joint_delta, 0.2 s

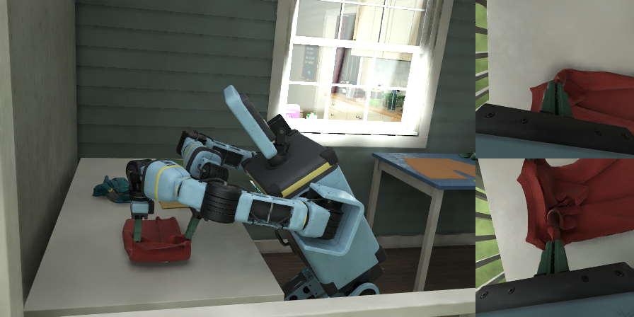R joints 142 6 -93 107 85 -84 103, 448 67 907, 35 7 -93, 1 -100 -7, 3. L joints 138 12 -97 69 100 -93 -123, 610 69 907, 5 8 -100, 1 -100 -8, 3. Torso joints 292. Base. Camera 665 1361 1514, -26 -93 -26, -97 25 8

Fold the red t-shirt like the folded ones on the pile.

R500502500502500501500498 L500499500499500500500497 B500493500
